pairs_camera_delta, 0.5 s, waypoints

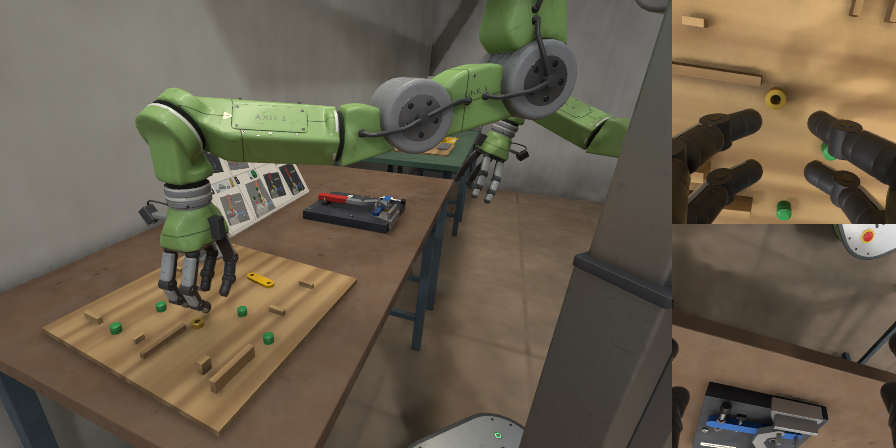R 366 -99 966, -36 86 37, -2 39 -92, 126, tips 18 -74 147, 18 74 147, -18 74 147, -18 -74 147. L -203 108 558, -1 92 40, 35 -37 86, 28, tips 18 22 146, 18 -22 146, -18 -22 146, -18 22 146. Base. Camera 391, 1 -92 -39

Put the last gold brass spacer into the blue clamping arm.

R: position x=+0 y=+0 z=+0 rotation rx=-0.4 ry=+0.2 rz=-0.4 | L: position x=+0 y=+27 z=+2 rotation rx=-0.3 ry=-0.1 rz=+0.2 grip=+1 thumb thumb_x=+0 thumb_y=+1 thumb_z=-1 index index_x=+0 index_y=+0 index_z=+0 middle middle_x=+0 middle_y=+0 middle_z=+0 ring ring_x=+0 ring_y=+0 ring_z=+0 | base forward=+0 left=+0 turn_left=+0.0
